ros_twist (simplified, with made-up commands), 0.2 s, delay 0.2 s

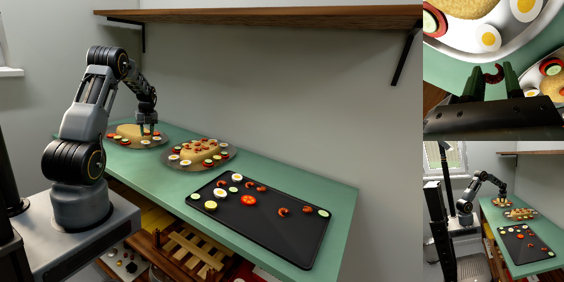R 506 248 87, -1 -1 -100, 85 -53 0, 33. Base. Camera -196 -584 495, 78 51 -38, 57 -82 8

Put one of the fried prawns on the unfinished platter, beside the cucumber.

twist: {linear: {x: 0.043, y: 0.188, z: 0.001}, angular: {x: -0.01, y: 0.00, z: 0.16}}
gripper: {position: 0.032}
cmd_vel: {linear: {x: 0.000, y: 0.000}, angular: {z: 0.00}}
